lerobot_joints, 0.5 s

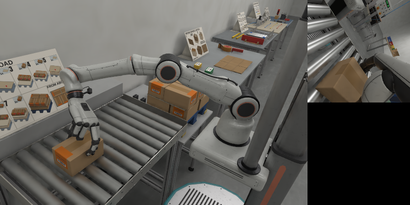R joints -31 64 43 -3 118 159, 568 469 142, 2 41 -91, -100 1 -2, 111, tips 22 0 177, 34 133 178, 9 133 178, -14 58 84, -30 58 76. Torso joints 505. Base. Camera -65 935 816, 45 -73 -51, -82 -56 9
{"j1.pos": -30.8, "j2.pos": 63.9, "j3.pos": 43.1, "j4.pos": -3.4, "j5.pos": 117.8, "j6.pos": 159.3, "grip.pos": 82, "thumb_x.pos": 21.8, "thumb_y.pos": 0.4, "thumb_z.pos": 177.1, "index_x.pos": 33.7, "index_y.pos": 133.3, "index_z.pos": 178.2, "middle_x.pos": 8.9, "middle_y.pos": 133.1, "middle_z.pos": 177.9, "ring_x.pos": -14.1, "ring_y.pos": 57.6, "ring_z.pos": 83.6, "little_x.pos": -30.4, "little_y.pos": 58.0, "little_z.pos": 75.8, "t1.pos": 504.9, "forward.pos": 0.0, "left.pos": 0.0, "turn_left.pos": 0.0}

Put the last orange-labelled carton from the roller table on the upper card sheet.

{"j1.pos": -29.2, "j2.pos": 56.9, "j3.pos": 47.0, "j4.pos": -8.6, "j5.pos": 125.0, "j6.pos": 153.8, "grip.pos": 71, "thumb_x.pos": 22.5, "thumb_y.pos": 34.5, "thumb_z.pos": 177.2, "index_x.pos": 32.5, "index_y.pos": 116.0, "index_z.pos": 179.2, "middle_x.pos": 8.6, "middle_y.pos": 116.9, "middle_z.pos": 176.9, "ring_x.pos": -14.0, "ring_y.pos": 60.2, "ring_z.pos": 80.0, "little_x.pos": -30.7, "little_y.pos": 59.8, "little_z.pos": 72.7, "t1.pos": 505.1, "forward.pos": 0.0, "left.pos": 0.0, "turn_left.pos": 0.0}
